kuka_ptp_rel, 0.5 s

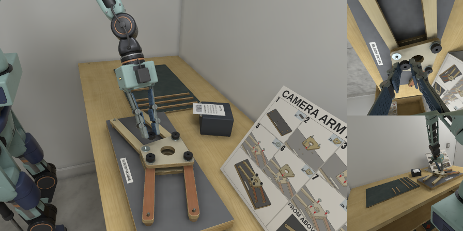R joints -1 38 -35 112 -9 17 62, 463 -341 129, 10 -49 -87, 98 21 0, 22. Torso joints 440. Base. Camera 302 -897 541, 33 78 -53, 93 -36 5

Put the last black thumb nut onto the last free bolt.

PTP_REL {A1 1.14, A2 1.36, A3 0.44, A4 0.78, A5 0.48, A6 -2.50, A7 -0.12}
GRIP(14.9)
